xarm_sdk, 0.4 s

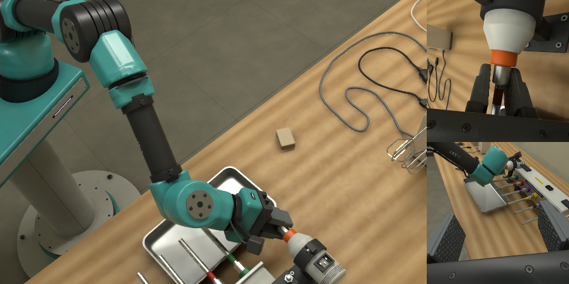R 486 -303 289, 74 64 -21, 67 -67 31, 94. L 889 19 94, 72 42 -55, -22 -61 -76, 21. Camera 1069 -340 978, -37 43 -82, 85 51 -11
right.set_servo_cartesian([485.8, -303.2, 288.6, 124.1, -67.8, 99.1])
right.set_gripper_position(850)
left.set_servo_cartesian([889.0, 19.4, 93.9, -125.6, -20.4, -45.7])
left.set_gripper_position(188)

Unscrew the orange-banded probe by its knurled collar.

right.set_servo_cartesian([485.8, -303.3, 288.6, 124.1, -67.8, 99.1])
left.set_servo_cartesian([888.7, 18.6, 94.0, -126.6, -20.8, -45.3])
left.set_gripper_position(4)
